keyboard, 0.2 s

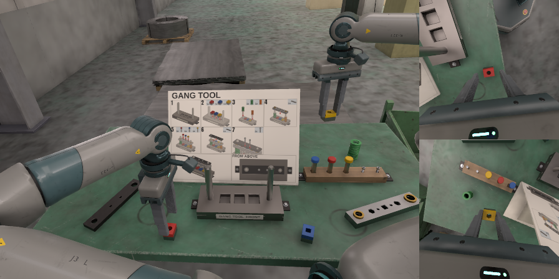R 354 444 810, 0 100 0, -99 -1 -14, 36. L -148 562 500, -1 100 -1, -18 -1 -98, 63. Base. Camera 1485, -4 54 84, 100 7 0

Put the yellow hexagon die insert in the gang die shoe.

R> a16 r41 s13 e6 x35
